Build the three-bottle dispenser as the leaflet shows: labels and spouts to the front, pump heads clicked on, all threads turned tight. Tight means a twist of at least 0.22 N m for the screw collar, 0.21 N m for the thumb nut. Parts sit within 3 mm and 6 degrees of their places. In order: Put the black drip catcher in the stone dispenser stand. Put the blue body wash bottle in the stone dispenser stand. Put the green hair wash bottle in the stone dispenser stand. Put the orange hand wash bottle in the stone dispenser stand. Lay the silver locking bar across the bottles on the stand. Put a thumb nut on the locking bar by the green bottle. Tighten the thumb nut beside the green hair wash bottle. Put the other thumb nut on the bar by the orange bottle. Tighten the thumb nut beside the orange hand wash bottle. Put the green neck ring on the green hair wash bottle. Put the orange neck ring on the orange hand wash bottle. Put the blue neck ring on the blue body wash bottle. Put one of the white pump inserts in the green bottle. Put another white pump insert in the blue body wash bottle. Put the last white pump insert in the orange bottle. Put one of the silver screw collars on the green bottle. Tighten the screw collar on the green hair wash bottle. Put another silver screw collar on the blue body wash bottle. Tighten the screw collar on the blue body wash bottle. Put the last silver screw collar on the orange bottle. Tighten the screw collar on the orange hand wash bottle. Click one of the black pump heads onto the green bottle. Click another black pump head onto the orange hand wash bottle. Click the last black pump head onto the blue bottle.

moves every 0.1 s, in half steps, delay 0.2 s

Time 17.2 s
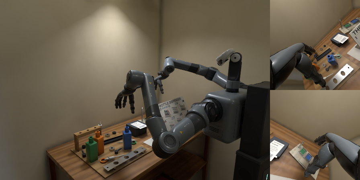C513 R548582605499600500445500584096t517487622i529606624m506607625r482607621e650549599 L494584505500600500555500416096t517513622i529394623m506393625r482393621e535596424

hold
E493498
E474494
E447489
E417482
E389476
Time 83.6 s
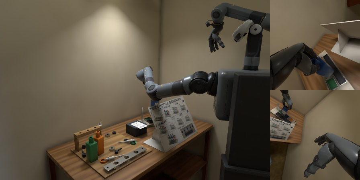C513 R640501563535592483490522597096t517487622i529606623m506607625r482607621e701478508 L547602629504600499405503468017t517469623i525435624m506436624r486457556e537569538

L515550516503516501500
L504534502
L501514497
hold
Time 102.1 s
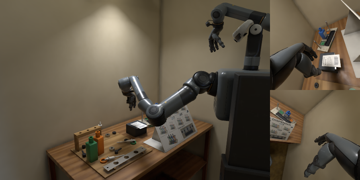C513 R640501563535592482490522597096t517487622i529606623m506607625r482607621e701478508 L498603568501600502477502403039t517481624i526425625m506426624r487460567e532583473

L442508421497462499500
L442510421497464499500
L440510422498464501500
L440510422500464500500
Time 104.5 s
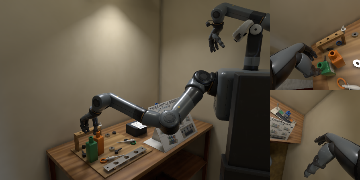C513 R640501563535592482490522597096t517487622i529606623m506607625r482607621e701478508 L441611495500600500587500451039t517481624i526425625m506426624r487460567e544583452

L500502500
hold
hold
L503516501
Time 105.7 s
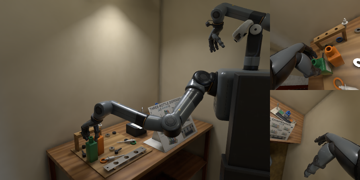C513 R640501563535592482490522597096t517487622i529606623m506607625r482607621e701478508 L442623495500600500589500455039t517481624i526425625m506426624r487460567e546588453

L500500500
Lt500496500i500503500m500503500
Lt500490500i499509500m500508500
Lt500488500i499512500m500512500
Lt500495499i500502500m500502500
Lt501484495i499507498m500507497r500500498
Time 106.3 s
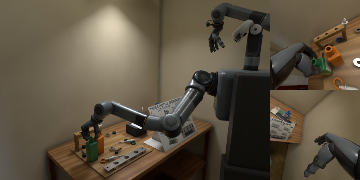C513 R640501563535592482490522597096t517487622i529606623m506607625r482607621e701478508 L442623495500600500589500455031t517477624i526429625m506429625r487460567e547588453

Lt503471489i499513495m500513494r500500497
Lt504465484i499518493m500519491r500500497
Lt503474489i499514495m500516493r500500497
Lt502479492i499511497m500514495r500500497
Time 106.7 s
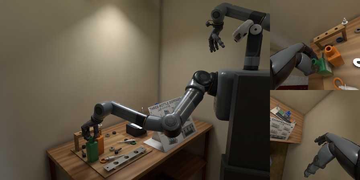C513 R640501563535592482490522597096t517487622i529606623m506607625r482607621e701478508 L442623495500600500589500455017t517468623i525435624m506433624r487460565e547588453

Lr500500497
Lr500500497
hold
L500496500m500514494r500499497
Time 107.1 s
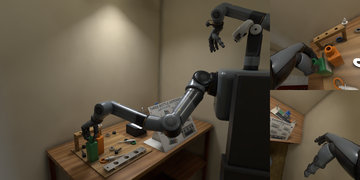C513 R640501563535592482490522597096t517487622i529606623m506607625r482607621e701478508 L442623495500600500589500455017t517468623i525436624m506434624r487460561e547588453

L500492500
L500474500500502500500
L500452500500506500500r500499499
L500426500500514500500
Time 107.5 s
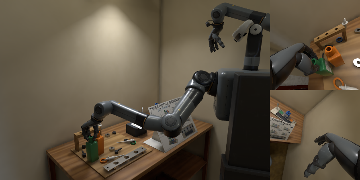C513 R640501563535592482490522597096t517487622i529606623m506607625r482607621e701478508 L442622495500600500589500455017t517468623i525436624m506434624r487459558e546588453

L500408500500522500500t503475490i499513495m500515493r500498499
L503396505500526500500t503472488i499515495m500517492e472464501
L507396510502526499500t504469486i499516494m500519492e471474514
L514398522502526499500t504468485e469480522
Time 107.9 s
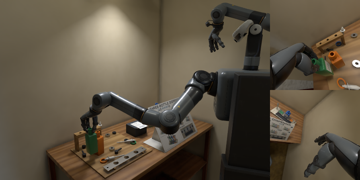C513 R640501563535592482490522597096t517487622i529606623m506607625r482607621e701478508 L442607495499600500584500446017t517468623i525436624m506434624r486458557e543581451

L522404534500526500500e470482527
L535424554500528500500i499516494m500519491e478488521
L547450569502528499500
L555472581502526499500t504470486m500518491
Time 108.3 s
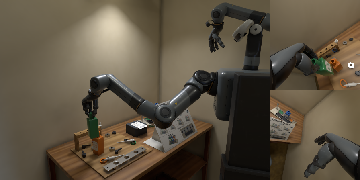C513 R640501563535592482490522597096t517487622i529606623m506607625r482607621e701478508 L445585500499600500572501430016t517467623i525436624m506434624r486457556e537577455

L556486587500526500500
L556492587500526500500t503471487i499515495m500518492
L557494589502526499500
L559494588502526499500
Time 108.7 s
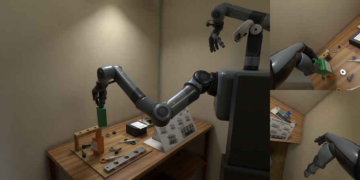C513 R640501563535592482490522597096t517487622i529606623m506607625r482607621e701478508 L457578517499600500556501417016t517468623i525436624m506434624r486457556e535577458

L559492588502528499500
L560492590502528499500
L559492588502526499500
L556492587500526500500
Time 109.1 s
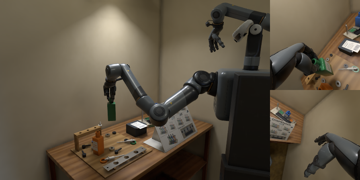C513 R640501563535592482490522597096t517487622i529606623m506607625r482607621e701478508 L470577536499600501537501407016t517468623i525436624m506434624r486457556e533578464

L557492589501528502500
L559492588503528501500
L558492586502526499500t503472488m500517492
L559492588502526499500
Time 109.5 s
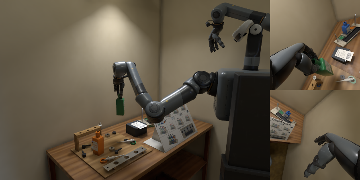C513 R640501563535592482490522597096t517487622i529606623m506607625r482607621e701478508 L483576556499600501517501402016t517468623i525436624m506434624r486457556e529578472

L560492590502526499500e481478548
L559494588501526502500
L558492586503526501500
L559492588502526499500
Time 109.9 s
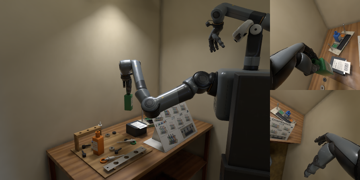C513 R640501563535592482490522597096t517487622i529606623m506607625r482607621e701478508 L496575576500600501497501400016t517468623i525436624m506434624r486457556e525574483

L557492589502528499500
L559492588503528501500
L560492590503526501500
L559492588503526501500e498454568
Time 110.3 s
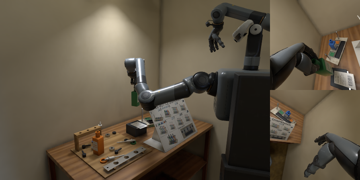C513 R640501563535592483490522597096t517487622i529606623m506607625r482607621e701478508 L509573595501600501477501403016t517468623i525436624m506434624r486457556e522568497

L560494590503528501500
L557506585502526499500
L554524580502526499500
L542554561503526501500
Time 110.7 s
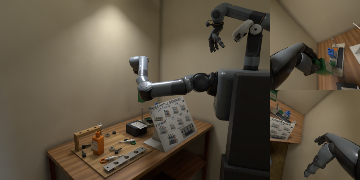C513 R640501563535592483490522597096t517487622i529606623m506607625r482607621e701478508 L522573615500600501457501410016t517468623i525436624m506434624r486457556e522558512

L528582544504526500500
L519600526503526498500
L511606514502528499500
L506602506502526499500
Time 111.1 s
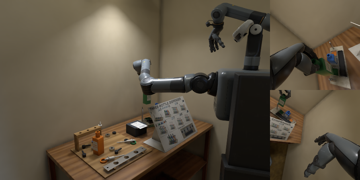C513 R641501563535592482490522597096t517487622i529606623m506607625r482607621e701478508 L531584628501600501440502420016t517468623i525436624m506434624r486457556e526557525

L504592502502524499500
L504574500500518500500
L504552500500510500500
L502526499
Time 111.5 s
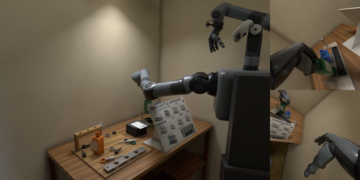C513 R640501563535592482490522597096t517487622i529606623m506607625r482607621e701478508 L533606630502600502426503433016t517468623i525436624m506434624r486457556e531566530

hold
hold
hold
L502504499
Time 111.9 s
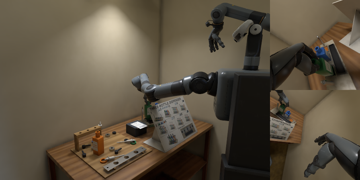C513 R640501563535592482490522597096t517487622i529606623m506607625r482607621e701478508 L533613630502600502423503437016t517468623i525436624m506434624r486457556e533568532

L502510496500502500500
L502510496
L502506499
L502508499
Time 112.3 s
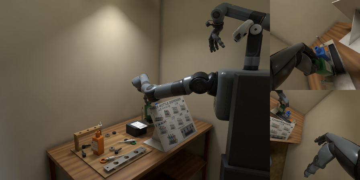C513 R640501563535592482490522597096t517487622i529606623m506607625r482607621e701478508 L533614630502600502422503437016t517468623i525436624m506434624r486457556e533569531

L502510499
L502508499
hold
hold
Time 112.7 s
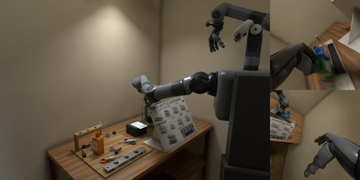C513 R640501563535592482490522597096t517487622i529606623m506607625r482607621e701478508 L533617630502600502422503437016t517468623i525436624m506434624r486457556e533570531

hold
L500508500
L500518500
L500516500
hold
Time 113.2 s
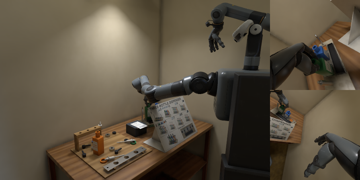C513 R640501563535592482490522597096t517487622i529606623m506607625r482607621e701478508 L533618630502600502422503437016t517468623i525436624m506434624r486457556e533570531

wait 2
L502500499t501486495i499508497m500509496
Lt500499500i500501500m500501500
Lt500501500i500499500m500499500
Lt500501500i500498500m500498500
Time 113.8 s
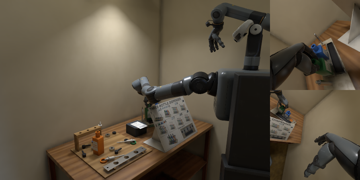C513 R640501563535592482490522597096t517487622i529606623m506607625r482607621e701478508 L534620630502600502422503437017t517469623i525436624m506434624r486457556e534571531

Lt500501500i500498500m500498500
Lt500502500i500497500m500498500
Lt500509500i501492500m500493500r500502504
Lt500508500i501494500m500495500r500503506
L500500500i500497500m500498500r500502507
Lm500501500r500501506
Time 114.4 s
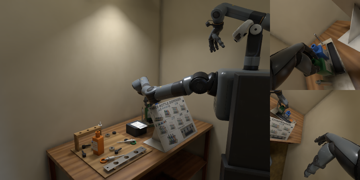C513 R640501563535592482490522597096t517487622i529606623m506607625r482607621e701478508 L533620630502600502422503437027t517473623i526431624m506429625r486457557e534571531

L500494500r500500504
L500484500e494486499
L500472500r500500501
L501466497r500500501
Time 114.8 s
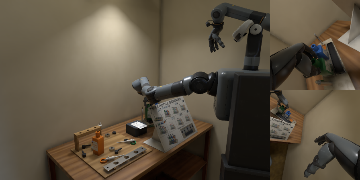C513 R640501563535592482490522597096t517487622i529606623m506607625r482607621e701478508 L533620630502600502422503437035t517479623i526428624m506427624r487460565e534571532

L501468497
L500474500
L500482500
hold
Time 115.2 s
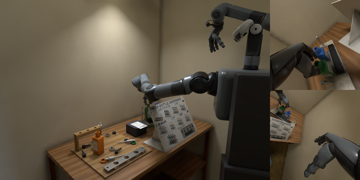C513 R640501563535592482490522597096t517487622i529606623m506607625r482607621e701478508 L534613630502600502422503437035t517479623i526428624m506427624r487460566e532568531

L500498500499500498500
L500500500
hold
L496488491500498500500t500502500i500498500m500498500
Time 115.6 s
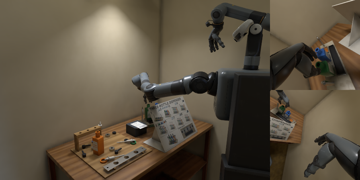C513 R640501563535592482490522597096t517487622i529606623m506607625r482607621e701478508 L533611630503600502422503437035t517479623i526428624m506427624r487460567e532567531

L486468475500494500500
L472464449501492502500
L460480423501490502500
L452494407498490501500
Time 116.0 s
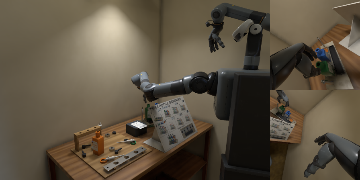C513 R640501563535592482490523597096t517487622i529606623m506607625r482607621e701478508 L532608628503600502423503436038t517480623i526426624m506426625r487460567e530566528

L448500405497490499500
L451504406497490499500
L452506407497490499500
L451504406498488501500
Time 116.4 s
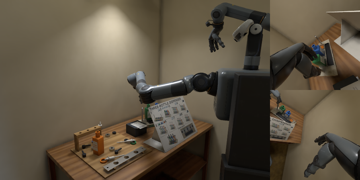C513 R640501563535592482490522597096t517487622i529606623m506607625r482607621e701478508 L522605609502600502428502430039t517481623i526426624m506425625r487460567e523565508

L450504404498488501500
L450504404497490499500e507508422
L450506404497490499500e509504425
L451506406497490499500
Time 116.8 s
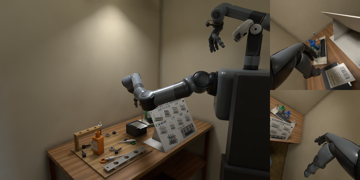C513 R640501563535592482490523597096t517487622i529606623m506607625r482607621e701478508 L512605589501600502435502424039t517481623i526426624m506425625r487460567e522569489

L451506406497490499500
L452506403497490499500
L451504403498488501500
L452502407498490501500e523512454
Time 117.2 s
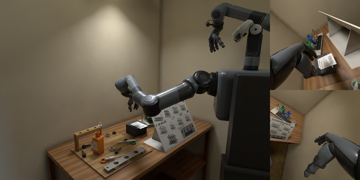C513 R640501563535592482490523597096t517487622i529606623m506607625r482607621e701478508 L501606568500600501441501419039t517481623i526426624m506425625r487460567e525571473

L452504407e523518469
L452506407499498498500
L452506407
L454504406
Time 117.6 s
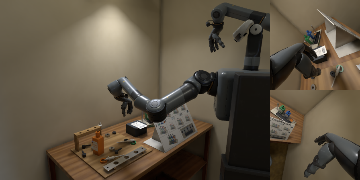C513 R640501563535592482490522597096t517487622i529606623m506607625r482607621e701478508 L490607547499600501446500416039t517481623i526426624m506425625r487460567e531573463

L453504404
L453504404
L452502407
L452502407
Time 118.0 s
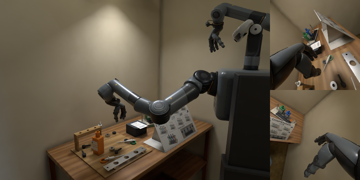C513 R640501563535592482490522597096t517487622i529606623m506607625r482607621e701478508 L479607526500600501447500415039t517481623i526426624m506425625r487460567e533572457

L453502409
L458504417
L467502433
L479500456
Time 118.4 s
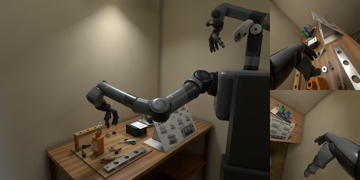C513 R640501563535592482490522597096t517487622i529606623m506607625r482607621e701478508 L468608506500600500447500415039t517481623i526426624m506425625r487460567e533569455

hold
L499500498
hold
hold
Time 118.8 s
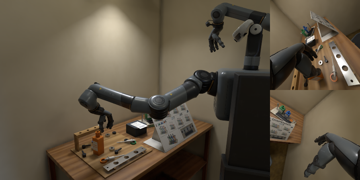C513 R640501563535592482490522597096t517487622i529606623m506607625r482607621e701478508 L463608495500600500447500415039t517481623i526426624m506425625r487460567e531566455

L479504523500488500500
L457506547499474498500
L445508562499466498500
L444512565500464500500
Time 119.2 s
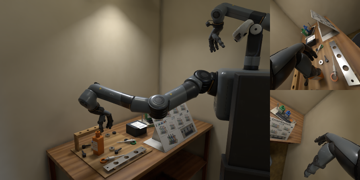C513 R641501563535592482490522597096t517487622i529606623m506607625r482607621e701478508 L461608497500600500450500413039t517481623i526426624m506425625r487460567e530566457

L454516551499472503500
L470516534499480503500
L485510517
hold
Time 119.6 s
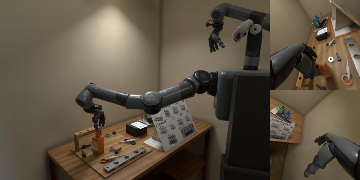C513 R640501563535592482490522597096t517487622i529606623m506607625r482607621e701478508 L450611510501600500472500404039t517481623i526426624m506425625r487460567e525564469

hold
L502500499500498500500
L500500500
hold
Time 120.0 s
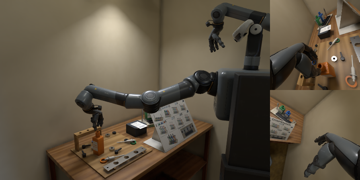C513 R640501563535592482490522597096t517487622i529606623m506607625r482607621e701478508 L448613512500600500476500403039t517481623i526426624m506425625r487460567e524564471

hold
L500518496500502500500
L500536493500504500500
L501542497501504502500
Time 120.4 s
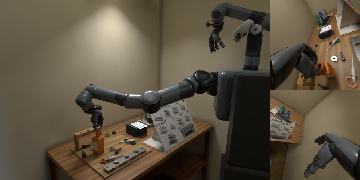C513 R640501563535592482490522597096t517487622i529606623m506607625r482607621e701478508 L447613512500600500476500403039t517481623i526426624m506425625r487460567e524565471

L500538500
L501528497500502500500
L500516500
L500508500
